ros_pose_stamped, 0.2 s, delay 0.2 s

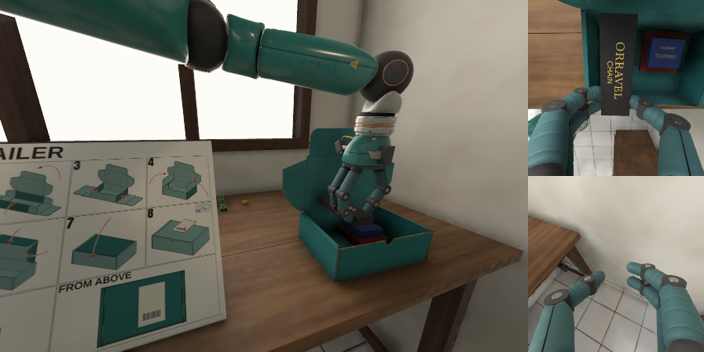R 589 -286 177, 78 0 -63, 1 -100 1, 30, tips 0 -24 145, 12 23 147, -12 23 147. L 532 169 132, 2 6 -100, 87 -49 -1, 36, tips 0 27 145, 12 -27 146, -12 -27 147. Base. Head 46 14. Camera 173 67 282, 68 69 -24, 72 -70 0
right_pose: {position: {x: 0.5892, y: -0.2857, z: 0.1770}, orientation: {x: 0.902, y: 0.008, z: 0.431, w: 0.004}}
right_gripper: {position: 0.0302}
right_thumb: {thumb_x: 0.0000, thumb_y: -0.0242, thumb_z: 0.1453}
right_index: {index_x: 0.0115, index_y: 0.0231, index_z: 0.1468}
right_middle: {middle_x: -0.0115, middle_y: 0.0232, middle_z: 0.1468}
left_pose: {position: {x: 0.5319, y: 0.1692, z: 0.1316}, orientation: {x: -0.864, y: -0.502, z: -0.024, w: 0.020}}
left_gripper: {position: 0.0364}
left_thumb: {thumb_x: 0.0000, thumb_y: 0.0266, thumb_z: 0.1452}
left_index: {index_x: 0.0115, index_y: -0.0271, index_z: 0.1464}
left_middle: {middle_x: -0.0115, middle_y: -0.0267, middle_z: 0.1465}
base: {forward: 0.0000, left: 0.0000, turn_left: 0.000}
head: {pan: 0.798, tilt: 0.245}

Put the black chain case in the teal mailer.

right_pose: {position: {x: 0.5890, y: -0.2857, z: 0.1771}, orientation: {x: 0.902, y: 0.008, z: 0.432, w: 0.003}}
right_thumb: {thumb_x: 0.0000, thumb_y: -0.0240, thumb_z: 0.1453}
right_index: {index_x: 0.0115, index_y: 0.0232, index_z: 0.1467}
right_middle: {middle_x: -0.0115, middle_y: 0.0233, middle_z: 0.1468}
left_pose: {position: {x: 0.5582, y: 0.1669, z: 0.1202}, orientation: {x: -0.864, y: -0.502, z: -0.029, w: 0.018}}
left_gripper: {position: 0.0219}
left_thumb: {thumb_x: 0.0000, thumb_y: 0.0143, thumb_z: 0.1419}
left_index: {index_x: 0.0115, index_y: -0.0173, index_z: 0.1442}
left_middle: {middle_x: -0.0115, middle_y: -0.0176, middle_z: 0.1444}
head: {pan: 0.795, tilt: 0.245}
